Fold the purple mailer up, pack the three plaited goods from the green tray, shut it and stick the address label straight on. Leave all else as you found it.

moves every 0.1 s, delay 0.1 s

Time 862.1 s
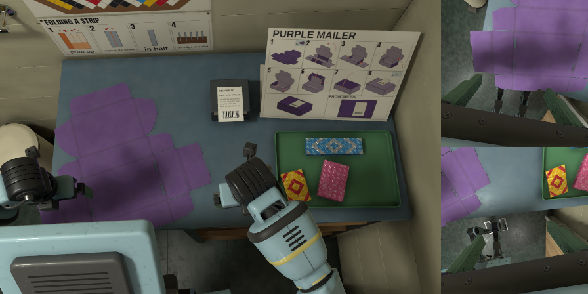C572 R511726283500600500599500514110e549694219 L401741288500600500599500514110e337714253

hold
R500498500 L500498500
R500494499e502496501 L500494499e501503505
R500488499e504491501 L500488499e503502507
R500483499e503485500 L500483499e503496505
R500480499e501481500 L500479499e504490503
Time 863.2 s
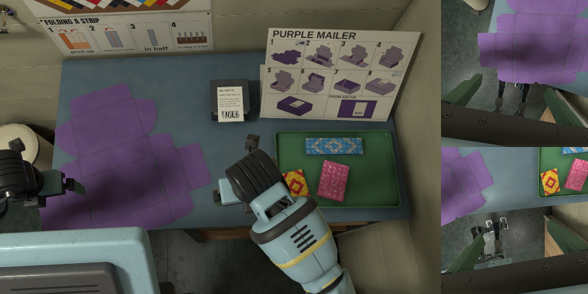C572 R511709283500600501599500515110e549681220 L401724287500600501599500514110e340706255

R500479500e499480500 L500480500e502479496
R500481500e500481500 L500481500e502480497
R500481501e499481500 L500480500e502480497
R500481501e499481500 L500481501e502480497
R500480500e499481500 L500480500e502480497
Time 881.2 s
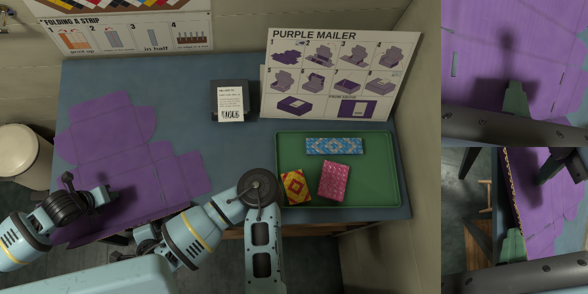C572 R446775278481580557474440576000e521720287 L419784298534588532585457529000e346730225

R493498522494500498500
R493501522494500498500
R493505522495500498500
R493508521496500499500
R493511518496500499500
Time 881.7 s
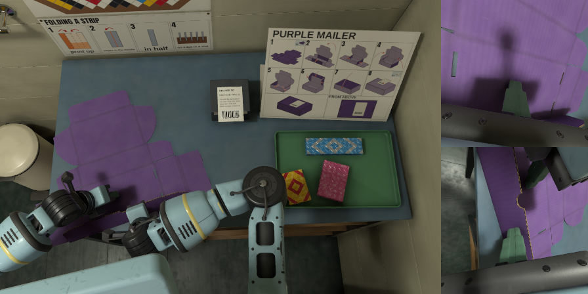C572 R442775289484587546471451582000e523718288 L419784298534588532585456529000e346730225

R494513516495500498500
R495512512495500498500
R496512511496500499500
R497512509
hold
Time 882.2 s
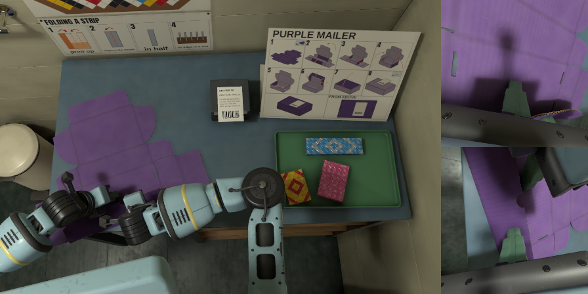C572 R441779293486591539470459586000e522719287 L419784298534588532585457529000e347730225

hold
hold
hold
hold
hold
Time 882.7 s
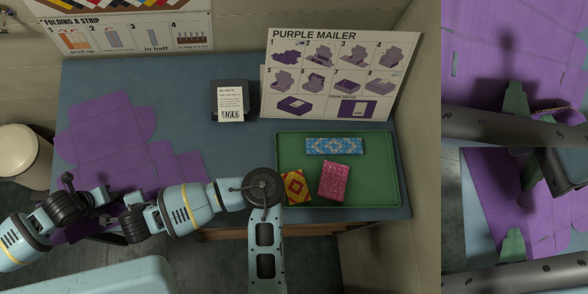C572 R440779293486591539470459586000e522719287 L419784298534588532585457529000e347730225

hold
hold
hold
hold
hold
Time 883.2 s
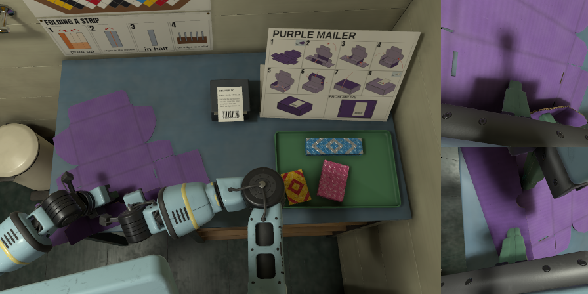C572 R440780294486591539470459586000e522719287 L419784298534588532585457529000e347730225

hold
hold
hold
R500499500
R502491495e501492501
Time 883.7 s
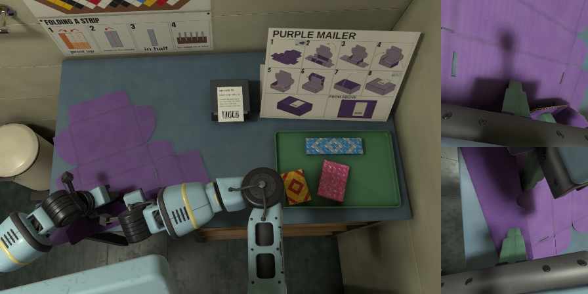C572 R440780294486591539470459586000e522719287 L419784298534588532585457529000e346730225

R504488489499500499500
R506488483497500499500
R507492480495500499500
R510498480493501499500
R523507484485507505500
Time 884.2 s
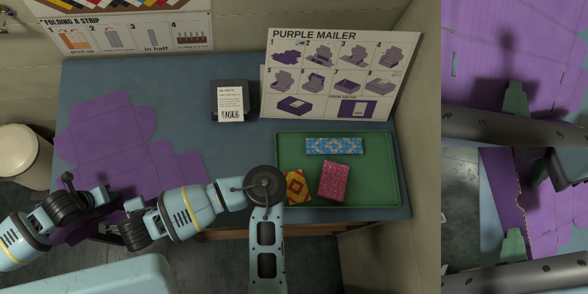C572 R443774285488593534469463588000e524716288 L419784298534588532585457529000e346730225

R536515489477513511500
R540516495474516514500
R536514498474516514500
R530511501476514512500e550504476
R524508504480512509500
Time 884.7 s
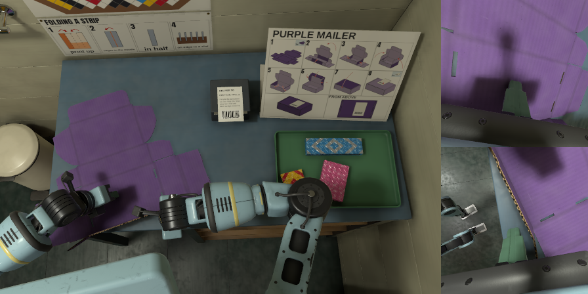C572 R462780281472596499497500600000e556723278 L419784298534588531585457529000e346730225

R516503513488507505500
R510499521495503502500
R503497524497504501500
R498497525497507500500
R493497523495510500500
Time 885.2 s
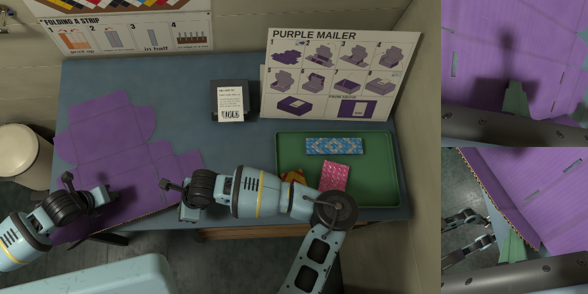C572 R468781288464592487508517598000e561722274 L419784298534588532585457529000e346730225

R488497521494513500500
R483497517494515500500
R480496514494515499500
R478497509494515496500
R477499505495515494500
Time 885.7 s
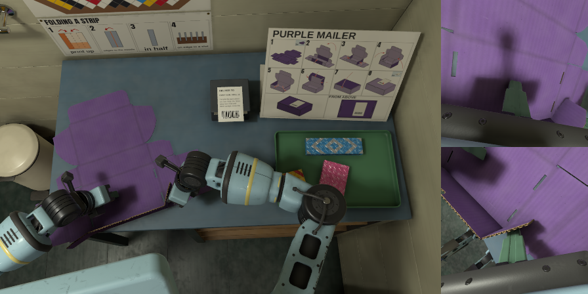C572 R461778298461591486531527591000e554723278 L419784298534588531585457529000e346730225

R477500499497514493500e474494512
R478501494498514492500 Le502502501
R480501489498513492500
R484503486499512493500
R489503486499510494500
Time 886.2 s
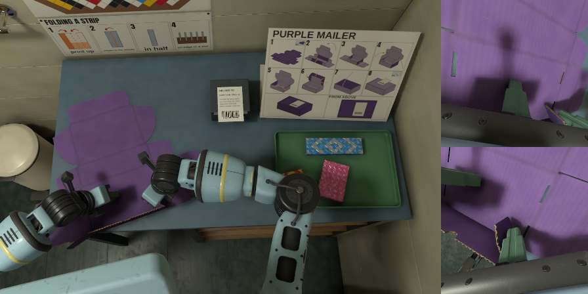C572 R448778295472595490560526576000e537721285 L419784298534588531585457529000e346730225

R493503489499507496500
R496502493499504497500
R499502497
R503500508500497502500
R509498518501492506500
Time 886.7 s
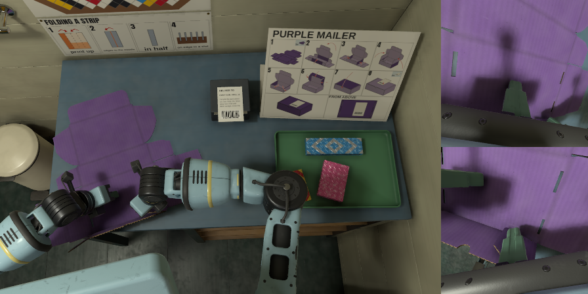C572 R446779291477597492568522570000e535721285 L419784298534588531585457529000e346730225

R516498520501488508500
R520499518501489508500
R522501518499503501500
R521502520496519494500
R518501529496526489500e496490503
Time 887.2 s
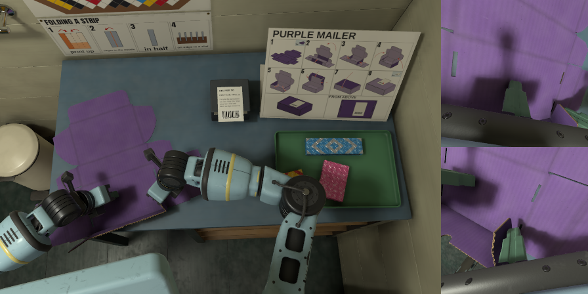C572 R454778300469594490558528577000e544722283 L419784298534589531585457529000e346730225

R515501539497526487500e486488507
R509499547500520486500e473489510
R504499553503515485500e462491511
R501498556504512486500e456490510
R500499554504511487500
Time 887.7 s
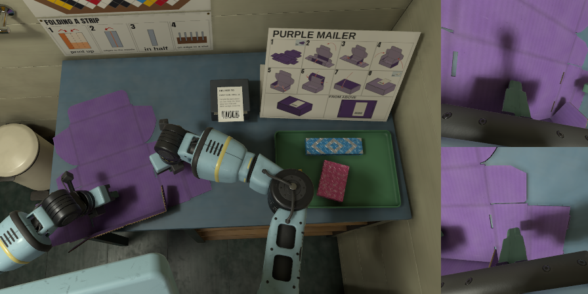C572 R461778324491600498590509543000e529716287 L419784298534588531585457529000e346730225

R500498542504508489500
R500499528503505492500
R500499515502503496500
hold
hold
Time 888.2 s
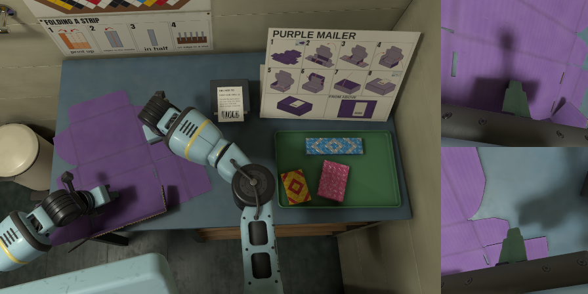C572 R461776340505600502594495532000e515714288 L419784298534588531585457529000e346730225

hold
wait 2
R500502502
hold
R500502501
hold
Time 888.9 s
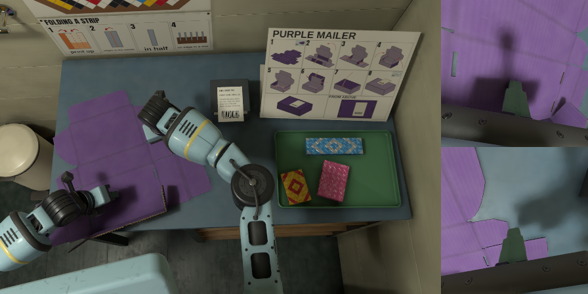C572 R462777340505600502594494533000e515714288 L419784298534588531585457529000e346730225

hold
R500507502 L500516497
R501513503 L500517497
R502518503
R502520504500499500500
R501517503
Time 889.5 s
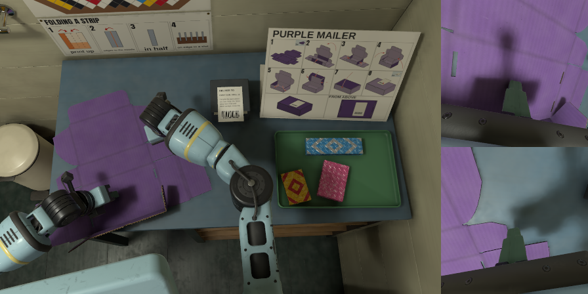C572 R462783341505600502594494533000e514718288 L419784298535588532585456529000e346730225

R499511502
R499507501
R499508501
hold
R500509501
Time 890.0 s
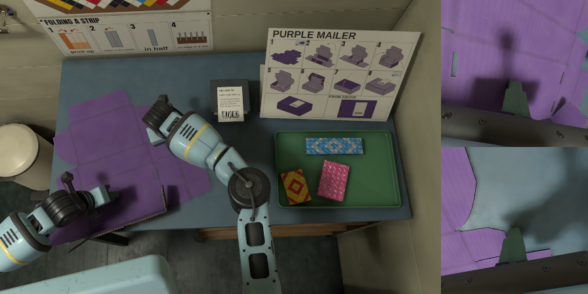C572 R463785341505600502594494533000e514719288 L419784298535588532585456528000e346730225

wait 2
R497506500
R495505499
R493504498
R491504497499500501500
R492503498499500502500
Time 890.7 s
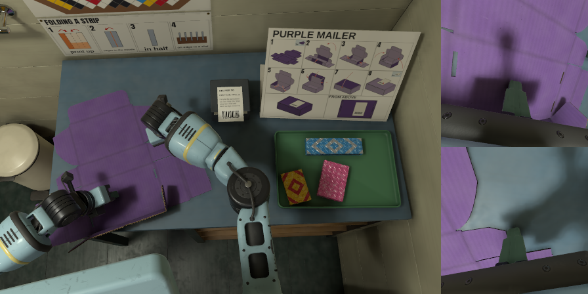C572 R462785341506600502594494533000e513719288 L419784298534588532585456529000e346730225

R494502499499500504500
R495500499497500509500
R495498499495500514500e516501500
R495496499494499517500
R495494499493499519500
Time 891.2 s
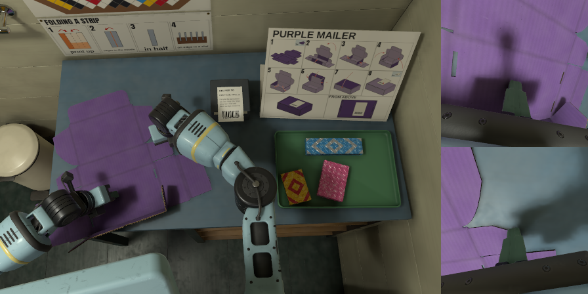C572 R461785341491600497594509533000e517720288 L419784298534588532585457529000e346730225

R494493498492500521500
R493492498492500523500
R491491497492499523500
R488491496492499522500
R484491494493499519500
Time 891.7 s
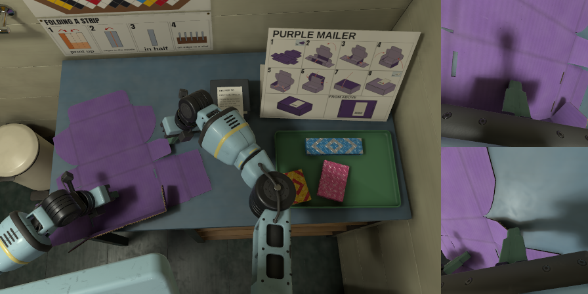C572 R459780340450585484580552528000e528726285 L419784298534588531585457529000e346730225

R480493493495500514500
R478494493500501505500
R481493494505503497500e505493501
R481494494509504493500e506488502 L500517497
R480495494511505491500
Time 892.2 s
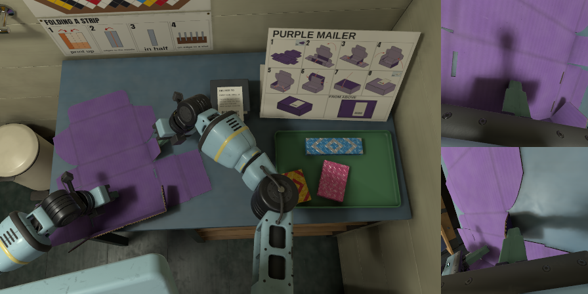C572 R449776336445583489578556528000e529726285 L419784298535588532585456529000e346730225

R480498493512505490500
R480501493513504489500
R480506494513503488500
R481510495512503488500
R484513496509502487500
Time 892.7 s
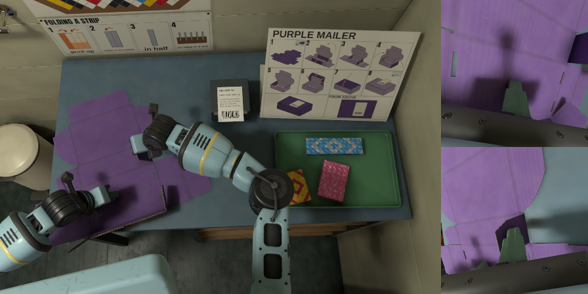C572 R439776333462592512589532532000e526721287 L419784298535588532585456529000e346730225

R488514497506500487500
R492514498503500490500
R495512499502500493500
R498508501
R500502501500500499500e498496501
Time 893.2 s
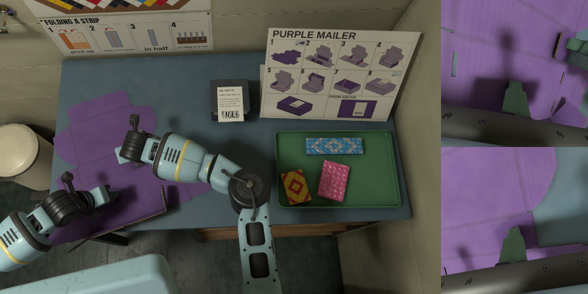C572 R434782331480596521594512533000e514720287 L419784298535588532585456529000e346730225

R503490502501500498500
R506478504501500496500
R512470506498500493500
R518468507494500492500
R520470502487499496500
